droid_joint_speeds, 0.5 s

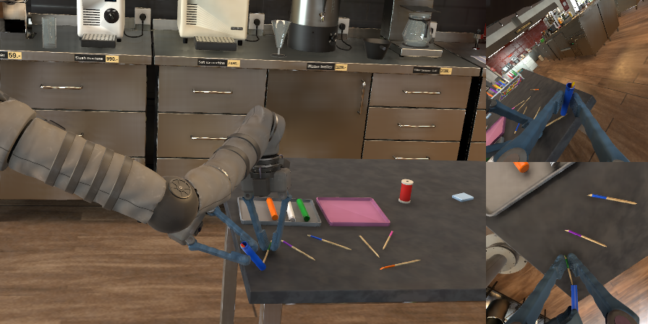R joints 58 34 -48 76 100 -139 -137, 620 -355 21, 0 -23 -97, 58 -80 18, 4. L joints 53 -15 -85 68 9 -33 19, 514 -412 55, 50 -81 -31, -72 -19 -67, 14. Camera -271 -1370 699, 58 74 -35, 80 -60 7

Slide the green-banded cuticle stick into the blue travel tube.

[0.00, 0.00, 0.00, 0.00, 0.00, 0.00, 0.00, 1.00, 0.01, 0.00, 0.00, 0.02, 0.02, -0.02, 0.00, 1.00]
